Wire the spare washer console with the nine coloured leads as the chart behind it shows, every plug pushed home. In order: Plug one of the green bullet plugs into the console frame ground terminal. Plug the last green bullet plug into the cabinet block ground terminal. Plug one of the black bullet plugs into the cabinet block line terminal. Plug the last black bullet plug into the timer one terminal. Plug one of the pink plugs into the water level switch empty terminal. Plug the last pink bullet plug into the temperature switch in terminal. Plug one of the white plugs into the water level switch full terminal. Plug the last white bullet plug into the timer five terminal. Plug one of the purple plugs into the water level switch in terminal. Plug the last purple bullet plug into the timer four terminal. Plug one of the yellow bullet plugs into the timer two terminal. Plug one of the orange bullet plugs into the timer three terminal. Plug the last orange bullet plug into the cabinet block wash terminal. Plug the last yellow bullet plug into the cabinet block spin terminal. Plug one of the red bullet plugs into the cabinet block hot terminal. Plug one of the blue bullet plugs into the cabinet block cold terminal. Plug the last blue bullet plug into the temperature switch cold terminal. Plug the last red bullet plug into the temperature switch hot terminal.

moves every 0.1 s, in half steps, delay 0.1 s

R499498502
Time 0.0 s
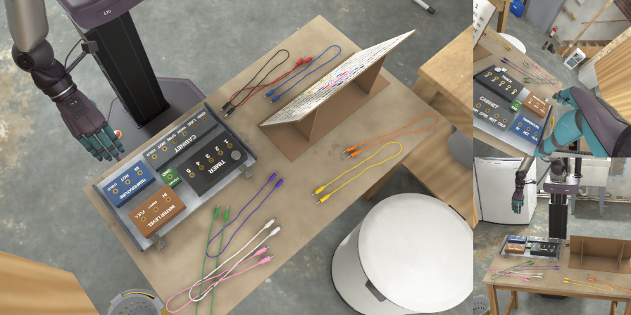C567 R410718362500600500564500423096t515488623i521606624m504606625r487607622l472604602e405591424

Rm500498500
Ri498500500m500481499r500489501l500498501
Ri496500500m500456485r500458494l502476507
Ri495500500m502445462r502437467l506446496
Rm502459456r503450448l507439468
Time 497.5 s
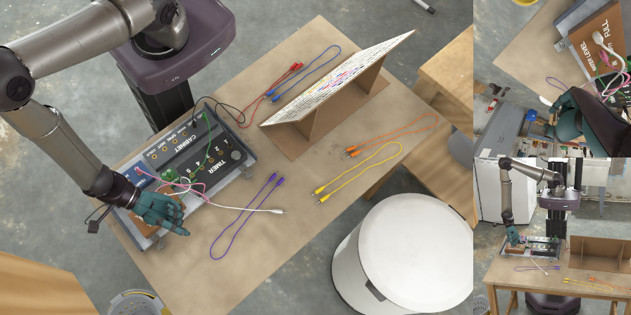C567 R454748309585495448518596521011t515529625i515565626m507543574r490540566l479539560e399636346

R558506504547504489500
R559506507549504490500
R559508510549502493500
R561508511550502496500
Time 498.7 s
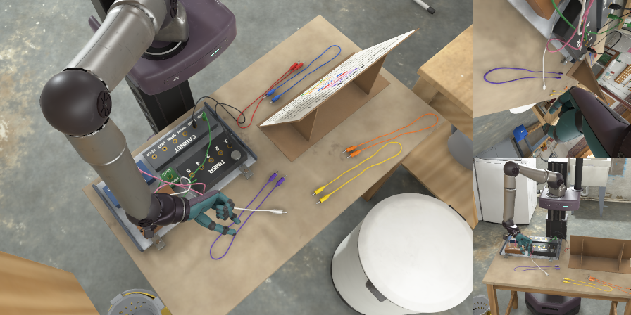C567 R485755314582536455525547584011t515529625i515565626m507543574r490540566l479539560e433634334

R570510533545496520500
R571510535543494523500
R568510539540494526500
R567512540541492529500
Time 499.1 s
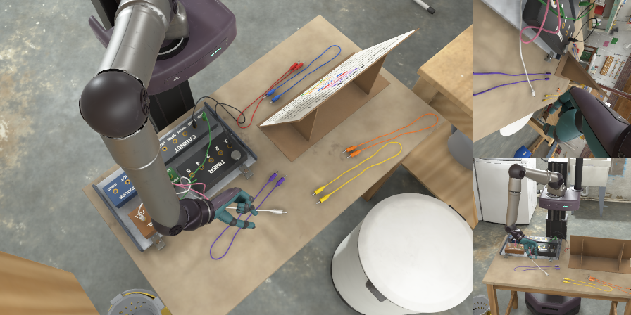C567 R497757320578554469519526595011t515529625i515565626m507543574r490540566l479539560e448634333

R563514540538492532500
R557516538535492534500
R549526535528492530500
R540544531
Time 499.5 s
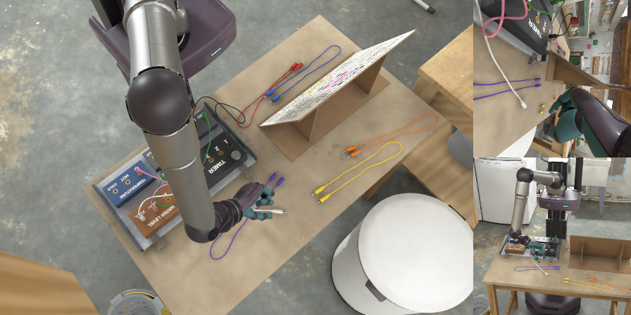C567 R508760327568573487512506599011t515529625i515565626m507543574r490540566l479539560e465636335

R527556521507498510500
R512554514
R505540506
hold
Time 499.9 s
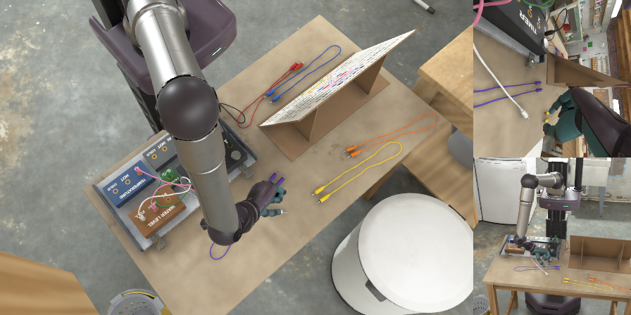C567 R513769331561579494510500600011t515529625i515565626m507543574r490540566l479539560e472643335

hold
R499502502
hold
hold
hold
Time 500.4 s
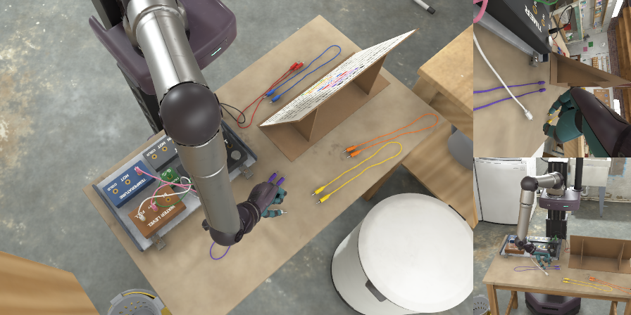C567 R513772331561579494510500600011t515529625i515565626m507543574r490540566l479539560e473646334

hold
R497498500
R496498499
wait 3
R499498502
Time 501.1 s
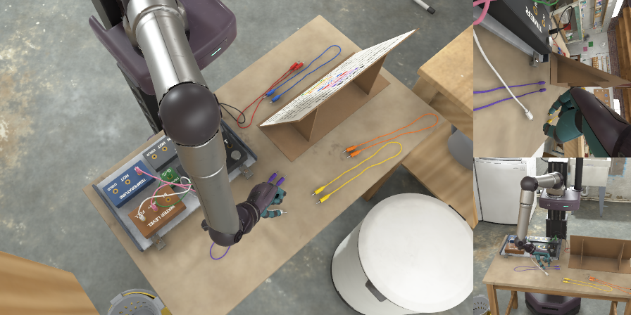C567 R513772331561579494510500600011t515529625i515565626m507543574r490540566l479539560e473646334

hold
R499500502500500497500
R498510503501502488500
R498522503501502478500
R498530503502504470500
R498532503503504465500
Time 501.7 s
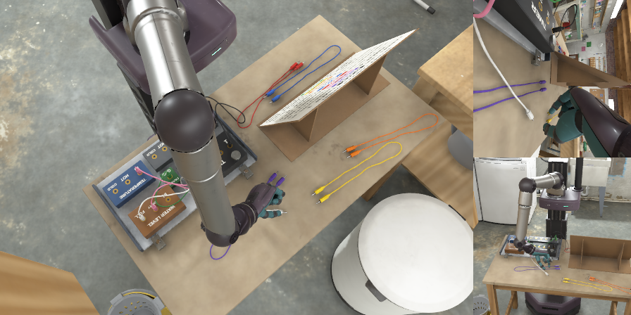C567 R513774331566574494510499599011t515529625i515565626m507543574r490540566l479539560e470648333

R498534503504504463500
R496536502503502465500
R496536502500502476500
R498532503
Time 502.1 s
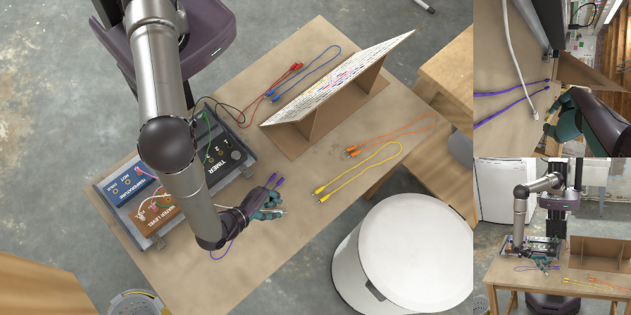C567 R513779332580560494512495599011t515529625i515565626m507543574r490540566l479539560e461661328

R499526502
R499520502
R499510502500500500500
R499504502
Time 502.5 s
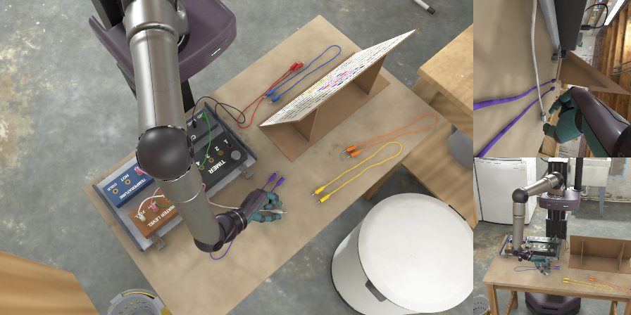C567 R513783332582557493512495599011t515529625i515565626m507543574r490540566l479539560e458667327

hold
hold
R499502502500502500500
R500504503
R499512504500504500500
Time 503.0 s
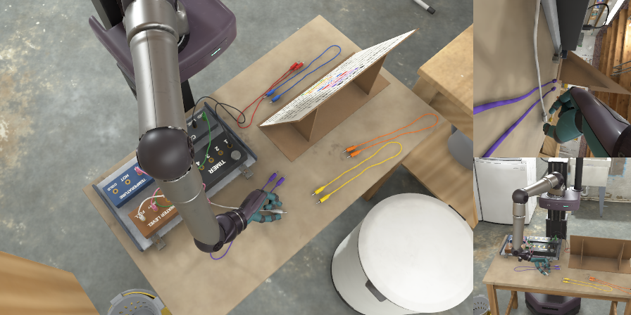C567 R513784332582557493512494599011t515529625i515565626m507543574r490540566l479539560e459668327

R500518503
R499520502
R499516502
R499510502t502500500
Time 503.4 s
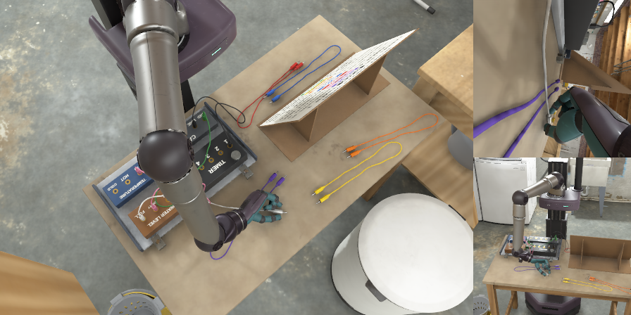C567 R513786332582557492514494599010t512529624i515565626m507543574r490540566l479539560e458671327

R499508502t503505500i500495500
hold
Rt503505500i501494500
Rt503506500i501492499
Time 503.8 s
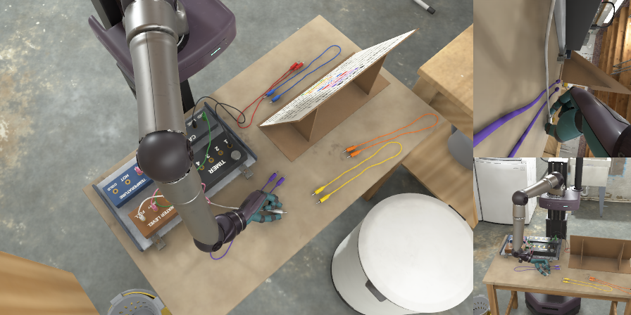C567 R513787332582556492514494599008t512532624i515565626m507543574r490540566l479539560e458671327

Ri501491499
Rt503506500i501490499
Rt503506500i502490499
Rt503506500i502489499
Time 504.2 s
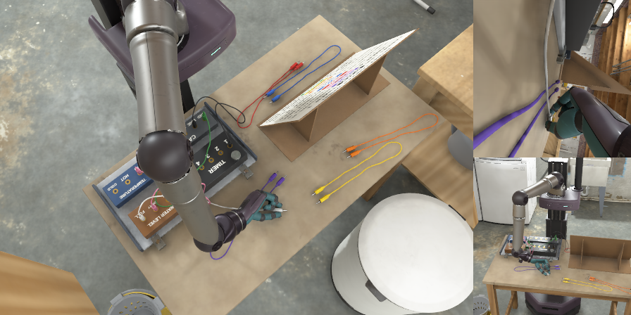C567 R513786332582556493513493599002t512536625i515563627m507543574r490540566l479539560e458672327

Ri502488498
Rt503505498i502488496l500500499
Rt504509497i503484495m500500497r500500497l500500497
Rl501500497
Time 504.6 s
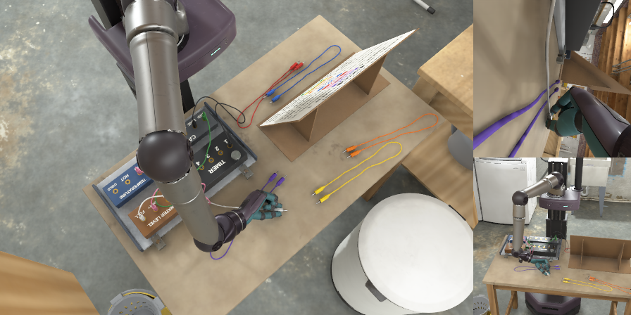C567 R513786332582556493513493599000t513538625i515561628m507543574r490540566l478539559e458672327

R501508498498500503500t503510497i503483495m500500497r500500497
Rm500500497r500500497l501501498
Rm500500497l501500498
hold
Rm500500497r500500497l500500498
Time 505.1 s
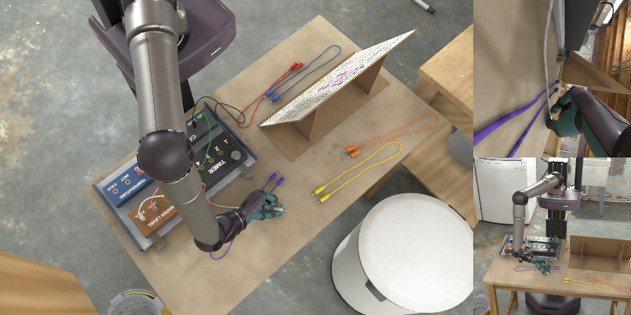C567 R513786332582557493513493599000t513539624i515561627m507544569r490540561l479540556e458671327

hold
hold
Rt503514495i504478493m500500497r500501498l500501498
R498506499t503516494i504476491
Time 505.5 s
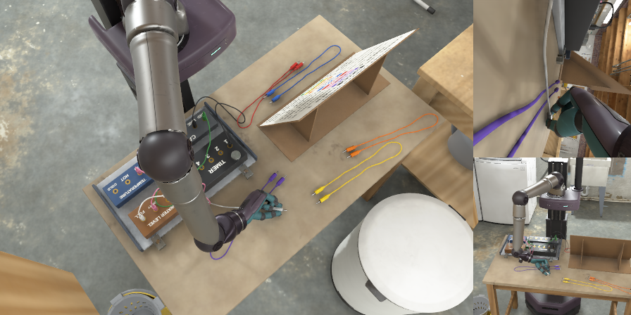C567 R513786332582557493513493599000t513539624i515561627m507544566r490540559l479540554e458671327

R500488500l500501498
R499464502i504476491m500501498r500501499
R499436502t503517494l500501499
R497414505t502513496i503483495r499501499
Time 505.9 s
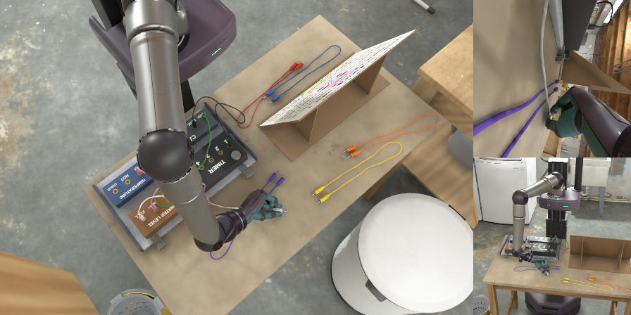C567 R513785332582557492513494599000t513538625i515559627m507544564r490541557l478541551e458669327

R498394503t502509497i502488496r499501499
R498382503m500500501
R496384502492504501500t502511497i502488496r500501500l500499501
R492396501485508504500t502514496i502487496
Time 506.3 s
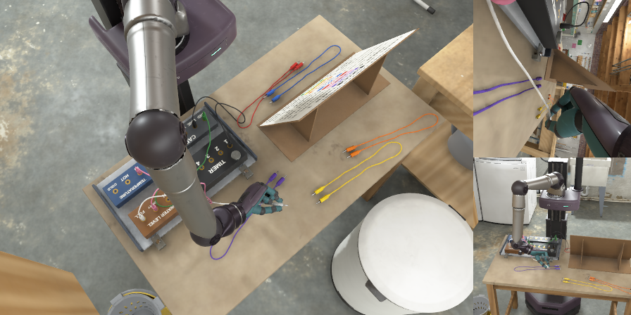C567 R513769332581557492514495599000t514536625i516558627m507545563r490542556l478542551e457653329

R489424502474514506500t501515495i502486495
R484452501467518508500t501512497i502488497l501500500
R479476502464520513500t501511497
R474488501463522518500
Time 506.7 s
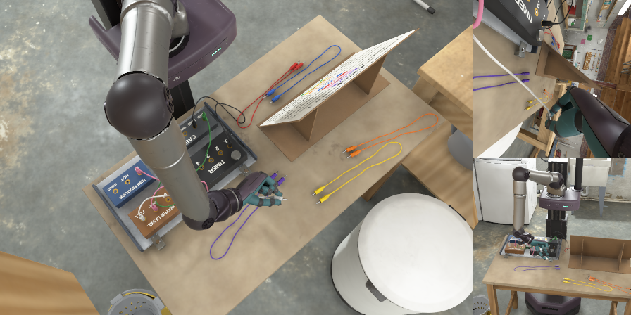C567 R511754332579558479521508598000t513537625i515559627m507545564r490543556l478541552e454635334

R470492504463522521500r500500501
R469494505464520523500e486450527
R464496506466518527500
R464496506468516531500
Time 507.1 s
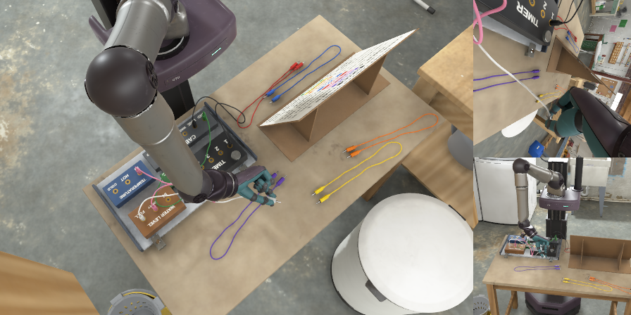C567 R507753331568559457531531590000t513537625i516559627m507545564r490543557l478541552e450625338

R460496508470516535500
R459496510475516539500t502512496i502487496
R455496515478514541500t502511496i502488496r500500499
R454496516482512543500t501512496i502487496
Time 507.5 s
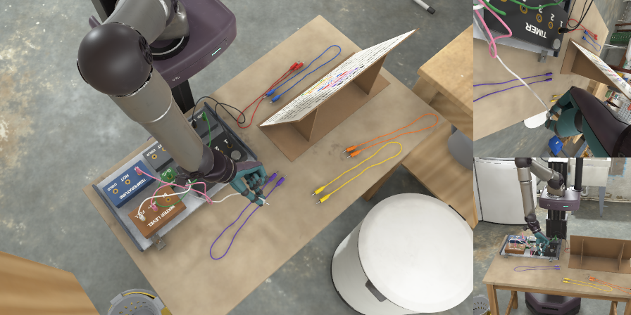C567 R500752331552561440531552580000t513537625i516559627m507545564r490543557l478541552e451618343

R453496518485508546500
R451496517488508548500t501514496i502486496
R450494519493506549500t502515495i502484495
R452494520495506548500t503516495i503482494m500500499r500501499
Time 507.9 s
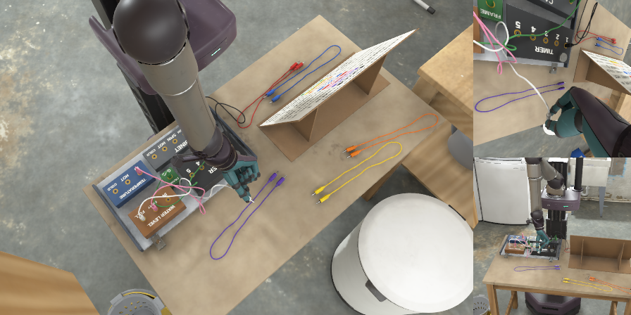C567 R491752333532566432519566573000t513537625i516559627m507545564r490542557l478541552e466611351

R451494521500504549500t502518494i503480493
R452494523504502550500t503519493i504479492l500501499
R451494524508502547500
R453496525511500547500
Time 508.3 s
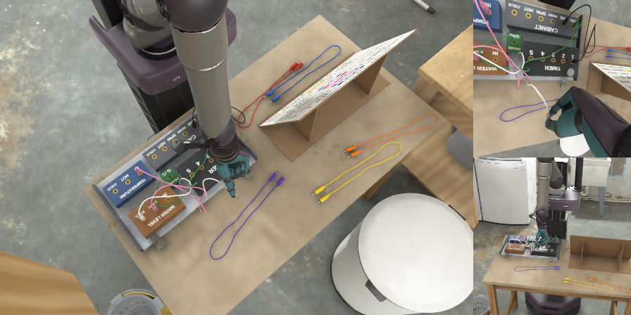C567 R482752337511571431501570572000t513538625i516558627m507545563r490543556l478542551e479608361

R452496527515500545500
R453496528519498545500t505516494i498482493
R455496529520498544500t507515495i498484494
R456496530523496543500t509517494i500482493
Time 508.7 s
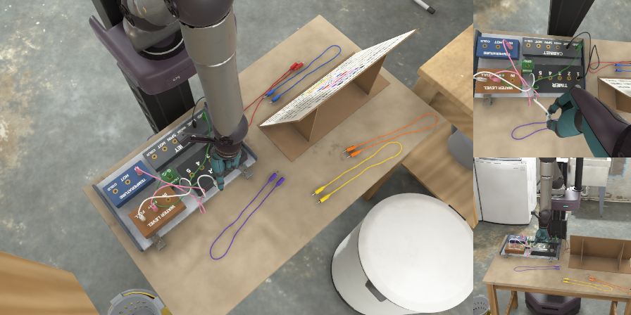C567 R474751341492577437483562577000t510538624i519557627m507545563r490543556l478542551e480608362

R458496529525496540500t509516495i503485495
R459498530528496540500t507515495i502486495
R459498530529496538500t505513496i501488496
R461498531532496538500t502513496i501489496
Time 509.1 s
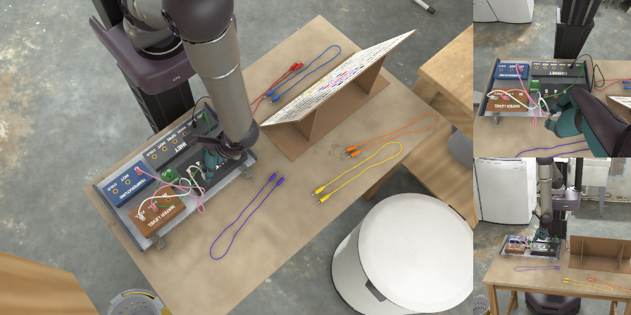C567 R466751347474581447468544584000t515537625i517558627m507545563r490543556l478542551e479612357

R465500529535496534500t501512497m500500501r500500501l500499501
R466502527536496533500i502489497
R470512525535496530500t500512497r500499501
R472524522530498526500t500511496e508568457
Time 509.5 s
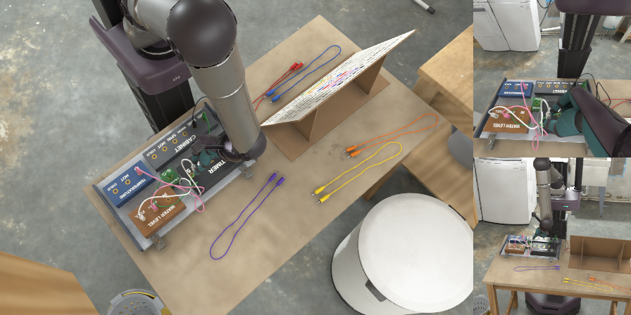C567 R459751352458583463459519589000t516537625i516559627m507545564r490543557l478541551e480619352

R478546517520498517500i502487496e504578453
R485562511510500510500e507580459
R493564507
R497554505
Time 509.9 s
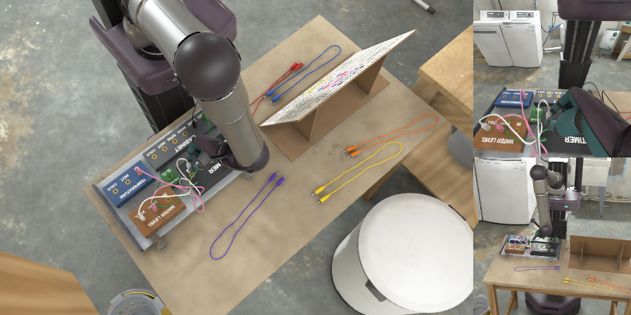C567 R455757355449582474457502590000t515537625i516559627m507545564r490542557l478541552e481631344

R498534503
hold
hold
hold
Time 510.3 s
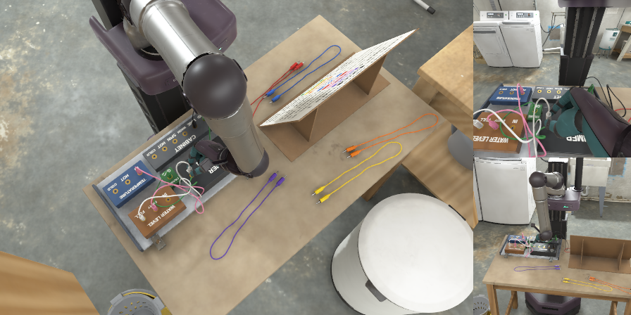C567 R455765356448581474457501590000t515537625i516558627m507545564r490542557l478541552e483638342

hold
R498510499508500496500
R497518498512502494500t499512497i501489497
R497518498512502494500
R497512498
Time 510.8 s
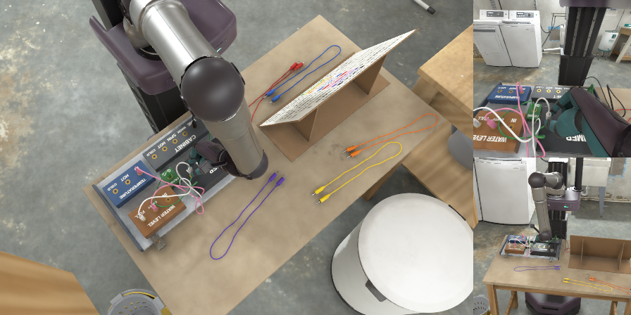C567 R455766356449583477457499590000t515537625i516559627m507545564r490542557l478541552e482639340

R497508500
hold
Rt501510496i502487496
hold
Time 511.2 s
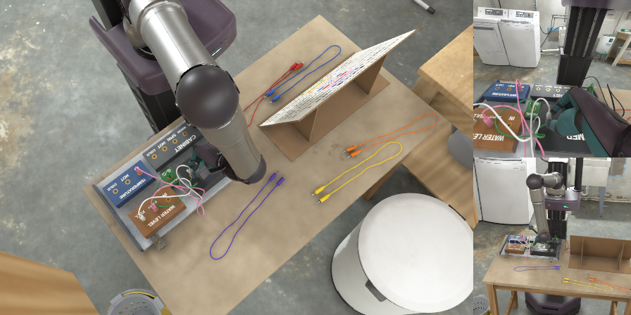C567 R455768356450584480457497590000t513538625i515559627m507545564r490542557l478541552e480641339

hold
hold
hold
R499502502
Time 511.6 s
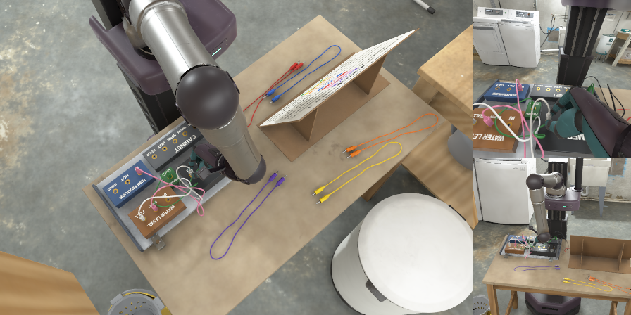C567 R455768356450584479457497590000t513537625i516558627m507545564r490542557l478541552e480641339

R499504502
hold
hold
hold
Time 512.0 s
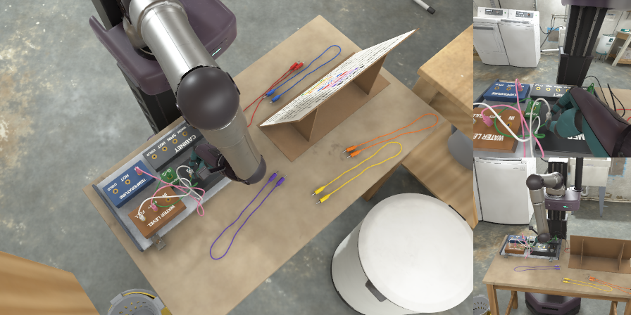C567 R455769356450584479457497590000t513537625i516558627m507545564r490542557l478541552e480642339

R500502500
R500504500
Rt502513496
Rt502514496i502487496
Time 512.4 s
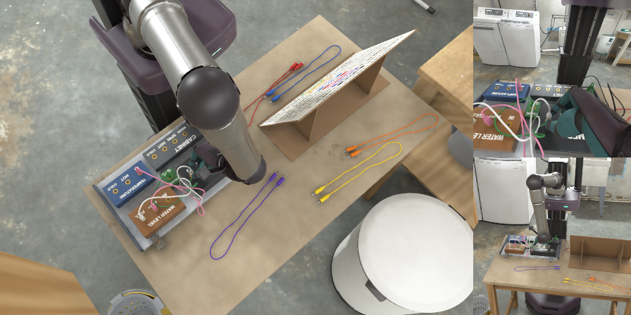C567 R455769356450584479457497590000t513537625i516558627m507545564r490542557l478541552e480642339

R497502500t502516495i503485495r500501499
Rt502517494i503483494m500500499
Rt502518493i503481493
Rt502517494i502483494l501501499
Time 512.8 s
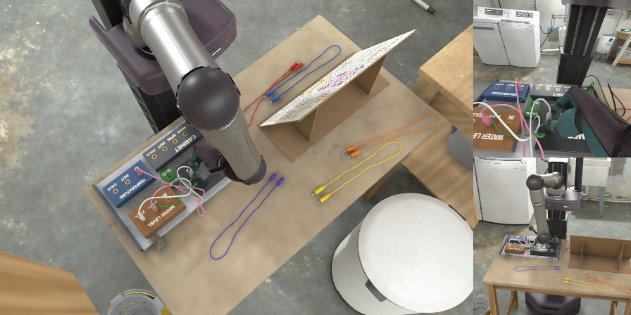C567 R455769356450584479457497590000t513538625i516558627m507545563r490543556l478541551e480642339

Rt502511497i501488496
Rt503510497i502489497l501500500
R499502502t503515495i503485495m500500501
R499506502t503517495i503484495
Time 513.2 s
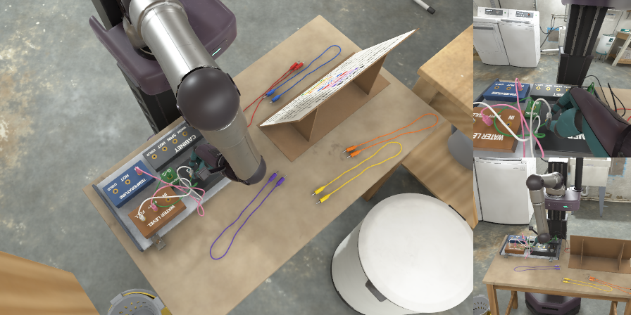C567 R455769356450584479457497590000t513537625i516559627m507545563r490543556l479542551e480642339

R498510503t502517494i502483494m499500500
R498512503t503518494i502482494
R498514503t503520492i503479492m500500499
R498516503t503523491i504476491
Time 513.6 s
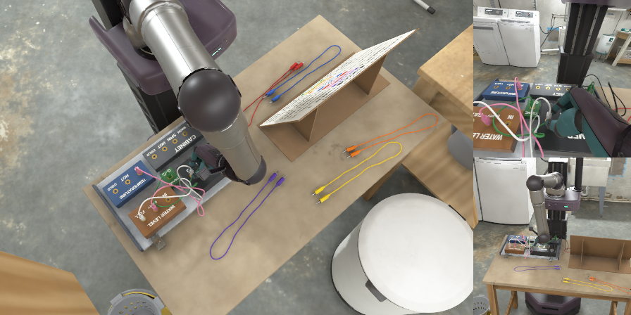C567 R455770356450584479457497590000t514538625i516559627m506545563r490543556l479541551e481643338

R498514503t503525489i504473489
R499514502t503527488i504471487
Rt503529486i506468485
Rt502528487
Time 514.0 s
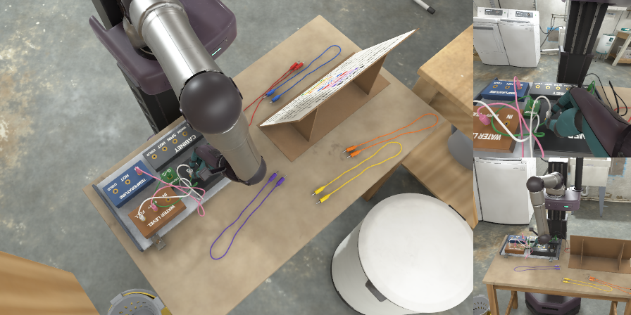C567 R455771356450584479457497590000t515539625i516559627m507545563r490543556l479541551e481645338

R497510500
hold
R497510500
hold
hold
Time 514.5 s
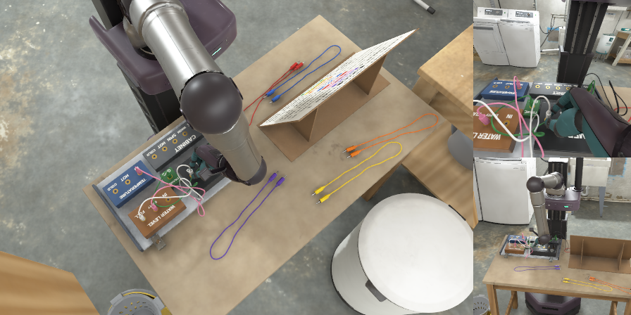C567 R455772356450584479457497590000t516539624i516558627m507545563r490543556l479541551e481645338

R498508499
R500506497
R501506496
R501508496
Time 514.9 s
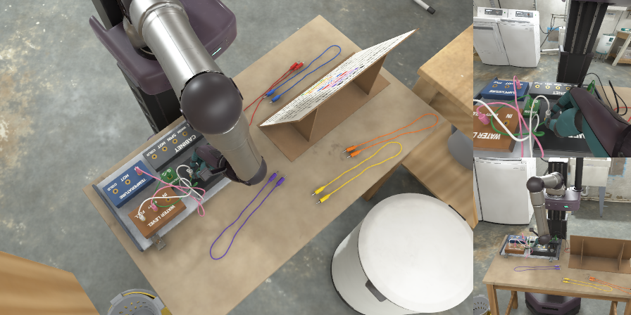C567 R455772356450584480457497590000t516539624i516558627m507545563r490543556l479541551e481645338

R501510496t500528487
hold
R500512497
R500512497
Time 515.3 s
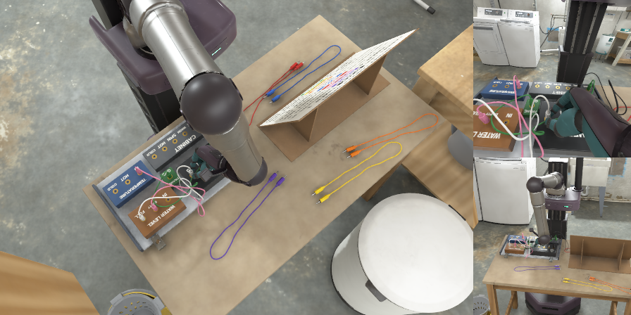C567 R456772356450584480458496591000t512547622i516556626m507545563r490543556l479541551e481645338

Rt506513494i505475488
Rt505508497i504480492m500500501
Rt504503499i502486495m500500502r500499501l500500501
Rt504498501i502490497m500499504r500498503l500499503
Rm500499504r500498504
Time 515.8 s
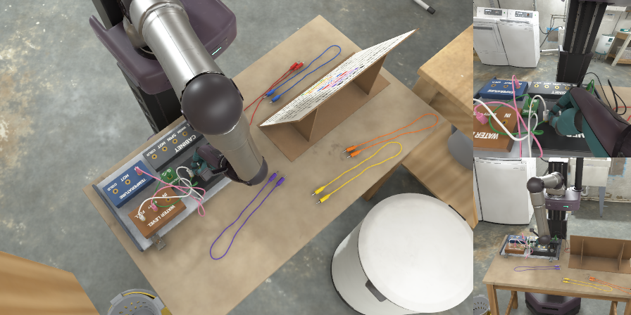C567 R456772357450584480458496591000t512548621i516555626m507545564r490543556l479541551e481646338

Rm500499504l501499503
Rr500500502
Rm500500502r500500502l500500502
R496506495l500500501
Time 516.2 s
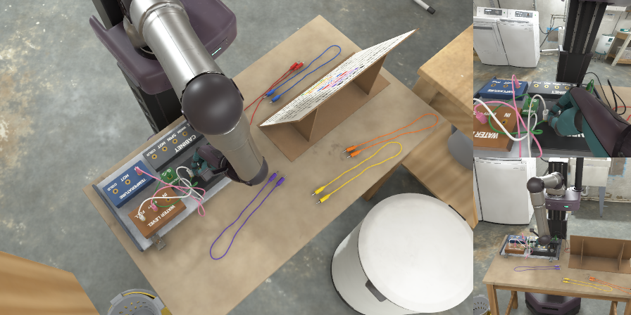C567 R456772357450584480458496591000t513547622i517556626m507544569r490541561l479540555e481646338

R497504498
R498502499t503499501i501491497m500500501
Rt502493502i500498498m500500502r500500502l500500502
Rt502486502i499505499m500500504r500499503
Rt502484502i499507499m500500504r500499503
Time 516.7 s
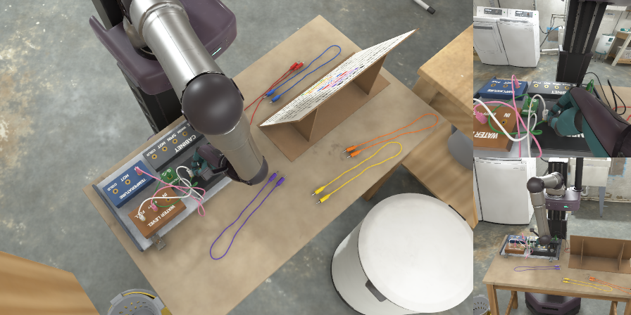C567 R456772357450584480458497590000t514545622i516557626m507544571r490541563l479540557e482646338

Rt501484502i499507500l500500502
Rt499487502i499506500r500500501
Rt498490501i499503500
Rt498491501l501499501
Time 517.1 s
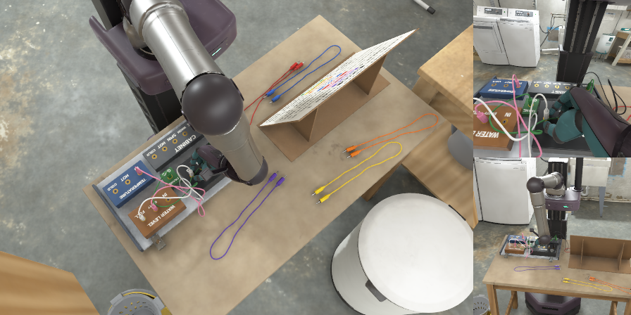C567 R456772356450584479457497590008t517531624i515564625m507544574r490540565l478540559e481646338

Ri500499500
Rt498498501i500498500
Rt499511498i502489497m500500498r500500499l500500498
Rt500521494i503481493m500500497r500500497
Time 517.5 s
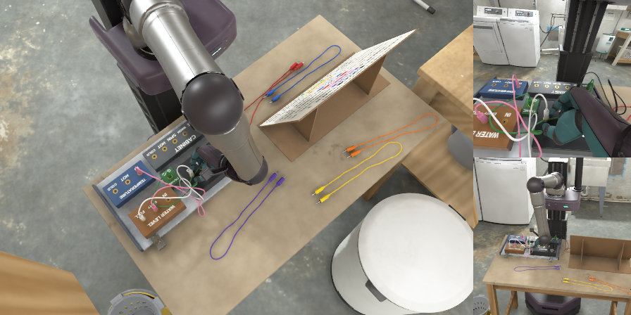C567 R456772356450584479457497590010t517528624i515563625m507544574r491540566l479539560e482645338

Rt501525491i504479491m500500497l500500497
Rt499492502i499509502m499500502r499500502l500500501
Rt499487504i498512504m499500502r499500502
R496498499i498510503r500500502
